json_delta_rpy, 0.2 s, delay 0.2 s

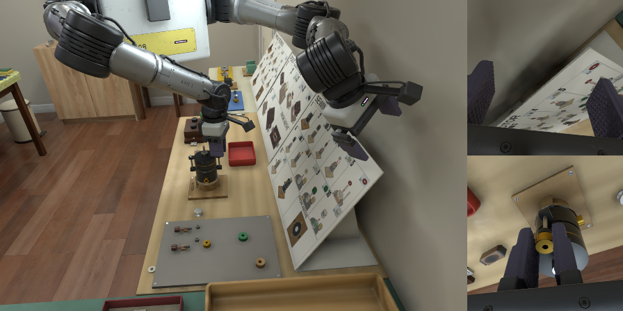R 325 72 938, 0 0 -100, 81 -58 0, 17. L 702 254 1131, 11 60 -79, 21 -79 -57, 94. Base. Camera 1088 -167 1415, -79 30 -53, 38 92 -5

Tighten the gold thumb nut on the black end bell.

{"right": {"rotation": {"roll": 0.0, "pitch": -0.1, "yaw": -25.4}, "grip": 0.00}}
